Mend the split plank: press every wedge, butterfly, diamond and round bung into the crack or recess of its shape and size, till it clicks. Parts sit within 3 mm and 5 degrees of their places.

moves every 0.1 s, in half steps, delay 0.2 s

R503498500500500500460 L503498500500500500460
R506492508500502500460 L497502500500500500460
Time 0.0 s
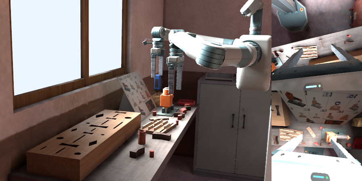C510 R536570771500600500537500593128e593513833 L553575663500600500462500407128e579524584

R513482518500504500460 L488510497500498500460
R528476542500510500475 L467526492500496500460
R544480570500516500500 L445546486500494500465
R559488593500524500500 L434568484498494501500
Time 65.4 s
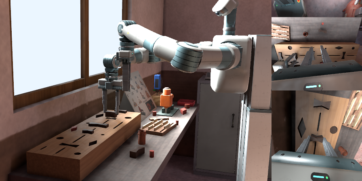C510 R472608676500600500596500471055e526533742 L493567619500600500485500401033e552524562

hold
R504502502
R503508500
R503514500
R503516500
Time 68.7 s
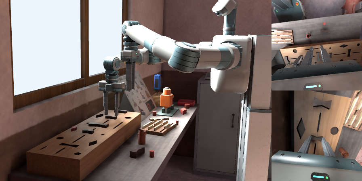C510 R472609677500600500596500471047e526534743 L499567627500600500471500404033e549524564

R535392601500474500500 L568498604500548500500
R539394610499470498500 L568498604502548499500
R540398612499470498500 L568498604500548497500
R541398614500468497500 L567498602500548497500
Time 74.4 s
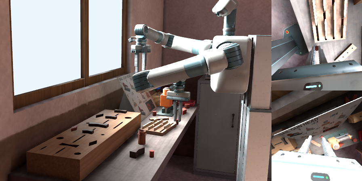C510 R510567784500600500573500568047e561516849 L565629728500600500409500541014e514562661

L454394434
L439404413500498500500
L429420400500498500500
L421446392500496500500
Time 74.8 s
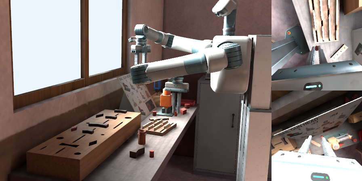C510 R510567784500600500573500568047e561516849 L561615723500600500409500541014e511551656

L416470385498496501500
R502498499 L414488382498496501500
L412494381498496501500
L412498381
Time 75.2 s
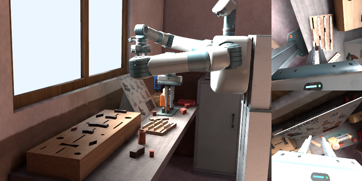C510 R510567784500600500573500568047e561516849 L549605707500600500408500539014e510542632

L411498379498496501500
L413500378
L413498378500496503500
L412498381500496503500
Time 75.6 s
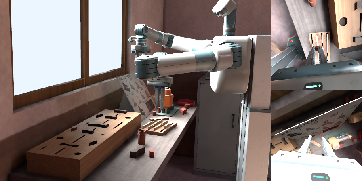C510 R509567784500600500573500568047e561516849 L534604689500600500407500538014e518539606

L412498381
L412498381500496500500
L412500381500496500500e565482423
L412500381498496501500e559484435
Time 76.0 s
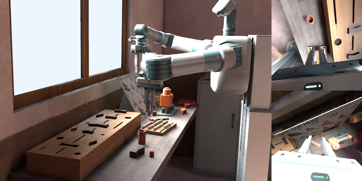C510 R510566783500600500573500568047e561516849 L519604670500600500407500536014e529537585

L412498381498496501500
L412498381500496503500
L412498381500496503500
L412498381500496503500
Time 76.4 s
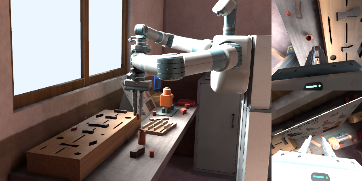C510 R509566783500600500573500568047e561516849 L505604651501600500406501534014e539535573

L412498381498496501500
L414498382498496501500
L414498382498496501500e505496496
L414498387e502494499
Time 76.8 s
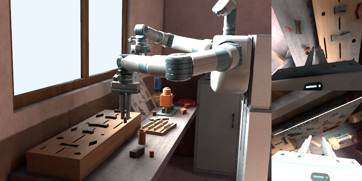C510 R509566783500600500573500568047e561516849 L490604632501600501405500532014e546535567

L418498392497496502500e490494507
L431506406e487498509
L446512430
L466518458
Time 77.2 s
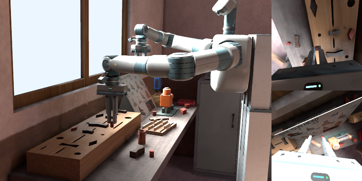C510 R509567783500600500573500568047e561516849 L476604614501600501405501530014e547534566

L483518480
L495514494
hold
hold
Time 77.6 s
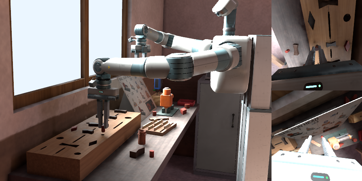C510 R509566783500600500573500568047e561516849 L469607604500600500404500529014e546534567

hold
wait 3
L504496505
hold
hold
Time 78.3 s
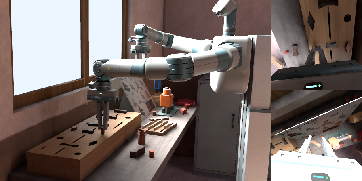C510 R509566783500600500573500568047e561516849 L469608604500600499404500529014e546535567

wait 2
L501500502
L500504503503498500500
L500510503
L501516502
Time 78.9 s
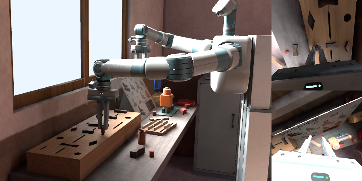C510 R509566783500600500573500568047e561516849 L469608605500600499404500529014e546535567

L503522500500500500500
L503526500
L501520502
L501516502500500500510
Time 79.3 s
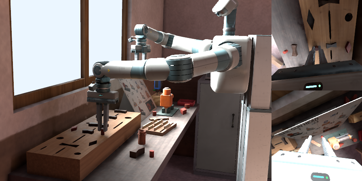C510 R509566783500600500573500568047e561516849 L469611605500600501404500528014e546536567

L501512502500500500507
hold
hold
L504492499
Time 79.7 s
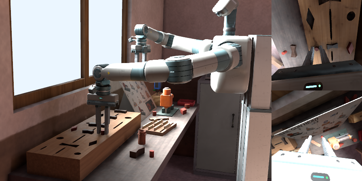C510 R509567783500600500573500568047e561516849 L468614605500600500404500529023e545537568

L503476500
L503460500
L502458503
L504466502
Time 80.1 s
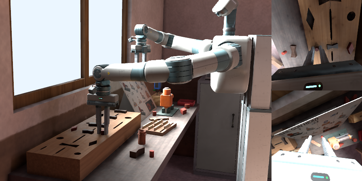C510 R510566783500600500573500568047e561516849 L469613605500600500404500529021e545537568

hold
hold
L501496502
L501496502500500500479
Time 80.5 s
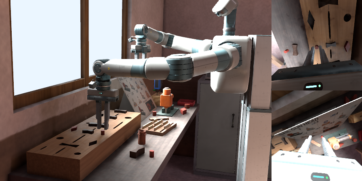C510 R509566783500600500573500568047e561516849 L469608605500600500404500529021e546535567

L501498502
hold
hold
L503500500
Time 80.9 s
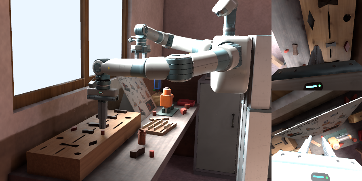C510 R509566783500600500573500568047e561516849 L469607605500600500404500529000e546535567

L503510500
L503522500
L503530500
L501532502
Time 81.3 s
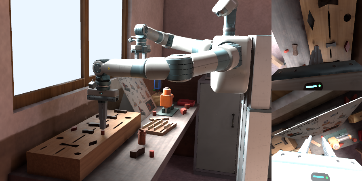C510 R509566783500600500573500568047e561516849 L469608605500600500404500529000e546535567

L503534500
L503540500
L503542500
L503536500
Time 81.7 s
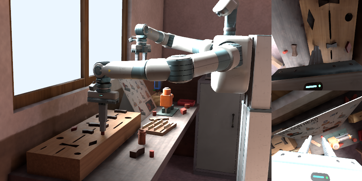C510 R510566784500600500573500568047e561516849 L469611605499600500404499528000e545536568

L503522500
L503506500
L503504500
hold
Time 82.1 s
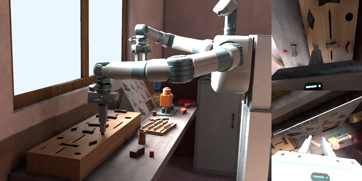C510 R510566784500600500573500568047e561516848 L469611605499600500404499528000e545537568

hold
hold
hold
hold
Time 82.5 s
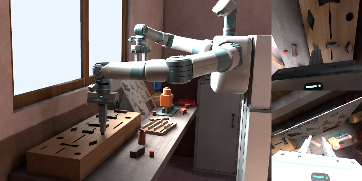C510 R509566783500600500573500568047e561516849 L469611605500600500404500528000e545537568

L501490502
L502478503e498488501
L508464511e498484501
L517458523500502500521e502480499
L534466550
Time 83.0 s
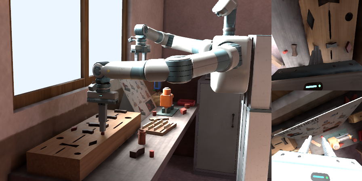C510 R509566783500600500573500568047e561516849 L468610605500600500404500529000e545537568

L549480573500504500500
L564490597500506500500
L572496611500506500500
L578498619500506500500
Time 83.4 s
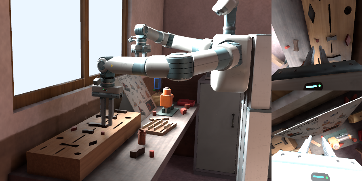C510 R510566783500600500573500568047e561515849 L474605613500600500405500530021e546534567

L579498621500506500500e475502521
L582498621502506499500
L582498621502506499500
L582498621502506499500
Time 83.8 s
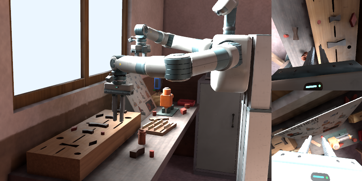C510 R510567783500600500573500568047e561516849 L486605631499600499406499533021e545535568

L580500620502506499500
L580510620502506499500
L579522618502506499500e444518566
L577540615500506497500
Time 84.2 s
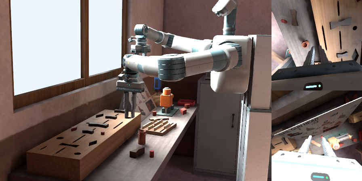C510 R509566783500600500573500568047e561516849 L498605650499600500407499536021e539536574

L574554612502506499500
L573566610502506499500
L574568607
L571558607502504499500
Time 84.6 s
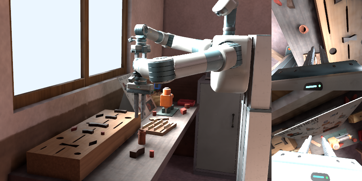C510 R509566783500600500573500568047e561516849 L510612668500600500408500539021e530540584

L568544599500504500500
L552526578500504500500
L536512553
L520504527
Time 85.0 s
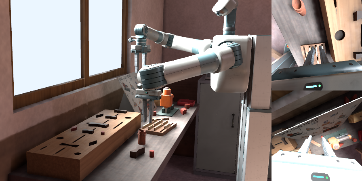C510 R509567784500600500573500568047e561516849 L521621685500600500409500541021e523548599

hold
hold
hold
hold
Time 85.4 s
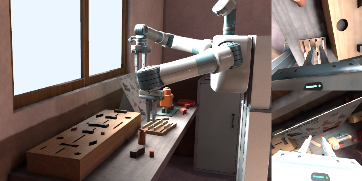C510 R509566784500600500573500568047e561516849 L525622690500600500409500542021e520551606

hold
hold
L500498497
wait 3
L503508498500502500500
L503518498500504500500
L503530498
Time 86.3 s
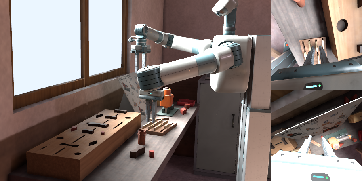C510 R509567784500600500573500568047e561516849 L525622690500600500409500542021e520551605

L502536499
L502532499
L502526499
hold
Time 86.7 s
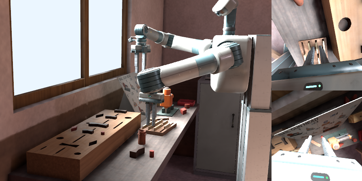C510 R509567784500600500573500568047e561516849 L525627690500600500410500544021e521553605

hold
hold
L502500499500500500479
hold
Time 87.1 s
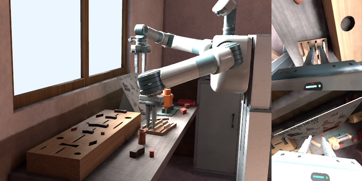C510 R509567784500600500573500568047e561516849 L525630690500600500410500544021e521555605

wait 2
L503496500
L503486500
L502468499e493476498
L495440494
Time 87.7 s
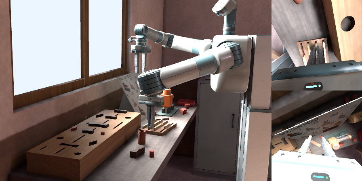C510 R509567784500600500573500568047e561516849 L525630690500600500410500544006e521555605

L487414485
L472400468502498499500
L453394450
L436400433503496498500
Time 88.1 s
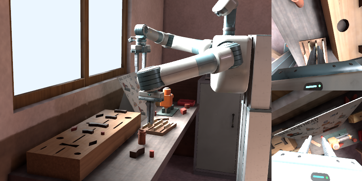C510 R509567784500600500573500568047e561516849 L524622689500600500410500544006e520550604

L425408421503494498500
L417430414504494499500
L410452407503494500500
L405474404503494500500
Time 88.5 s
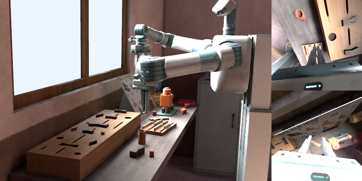C510 R509567784500600500573500568047e561516849 L515606680501600501409500542006e523539595

L402486401503494500500
L402494401503492500500e534490455
L404498399503492500500e528490464
L404498399503492500500
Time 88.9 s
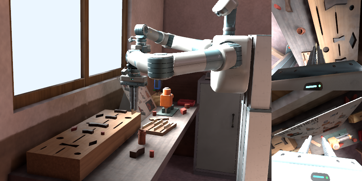C510 R509566783500600500573500568047e561516849 L500600665502600504408500539006e530536584

L402498401503494500500
L401498399503494500500
L402500401503494500500
L404498399503492500500
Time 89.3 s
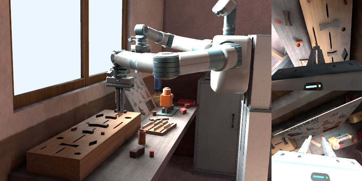C510 R509566783500600500573500568047e561516849 L484600650503600506406500535006e534534578

L405500401
L412504411501494502500
L423512422501494502500
L444526444e484510522
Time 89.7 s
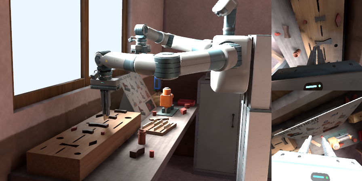C510 R509566783500600500573500568047e561516849 L467600634503600508405501532006e535535578

L465538466e484510519
L484540485e492514513
L495532494
L500518500
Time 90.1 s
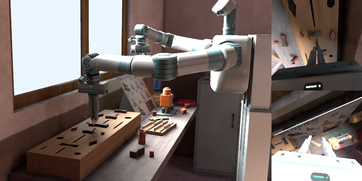C510 R509566783500600500573500568047e561516849 L457604623503599510404500529006e533536581

hold
hold
hold
hold
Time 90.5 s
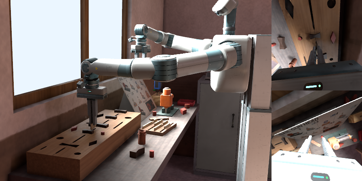C510 R509566783500600500573500568047e561516849 L456608622503600509404500529006e532537581

hold
hold
L504496502
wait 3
L501502502
L500506500
L499510496
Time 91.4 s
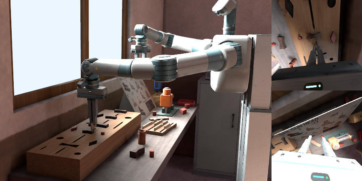C510 R509566783500600500573500568047e561516849 L456608623503600509404500529006e532537581

L498510494
L500510497491500502500
L502510503484500505500
L505512506482500506500
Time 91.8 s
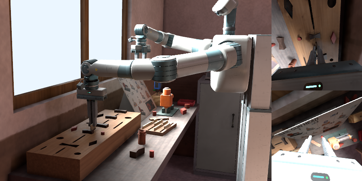C510 R509566783500600500573500568047e561516849 L456610622503600509404500529006e532538581

L504514505
L504520502494500502500
L503524500
L503526500
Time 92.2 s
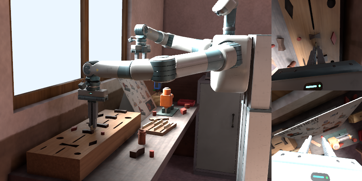C510 R509567783500600500573500568047e561516849 L456612623500600501404500529006e531538582

L503526500
L503532500
hold
L503514500
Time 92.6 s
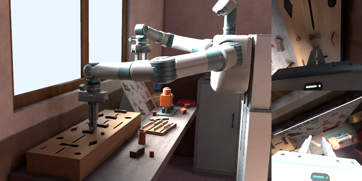C510 R510566783500600500573500568047e561516849 L456614623500600500404499529006e531539583

L503496500
L503492500
hold
hold
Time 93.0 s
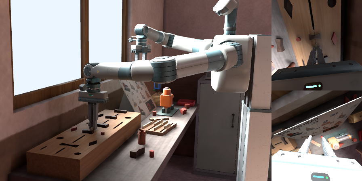C510 R510567784500600500573500568047e561516849 L456614623500600500404500529006e531540583

hold
hold
hold
L503496500
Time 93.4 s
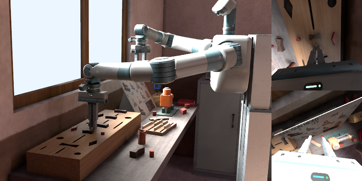C510 R509566783500600500573500568047e561516849 L456614623500600500404500529006e531539583

hold
hold
hold
L503496500500500500510
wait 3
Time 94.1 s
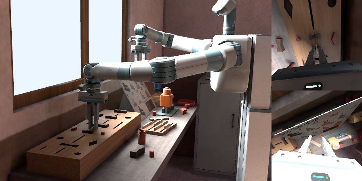C510 R509566783500600500573500568047e561516849 L456614623500600500404500529016e531539583

L503494500
L501480502
L504464505
L510452510
L522452523500500500505
